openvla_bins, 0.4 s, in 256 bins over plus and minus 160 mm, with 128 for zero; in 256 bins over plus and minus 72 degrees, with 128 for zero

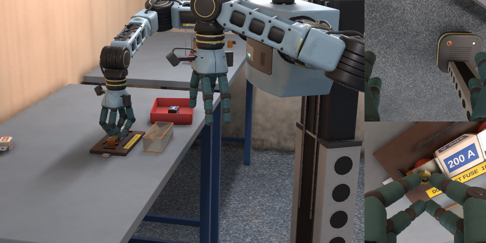R -188 32 1770, 0 95 30, 68 -22 70, 8, tips 19 -12 130, 19 12 130, -19 6 128, -19 -6 128. L 57 -25 1286, 0 95 30, -24 -29 93, 112, tips 19 66 131, 19 -66 131, -19 -66 131, -19 66 131. Base. Camera 1466, 0 -95 -30

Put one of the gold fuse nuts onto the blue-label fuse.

118 129 124 128 194 148 0 128 128 128 128 128 128 128 128 128 128 128 128 128 128 128 128 128 128 255 128 128 128 128 128 128 128 128 128 128 128 128 128 128 128
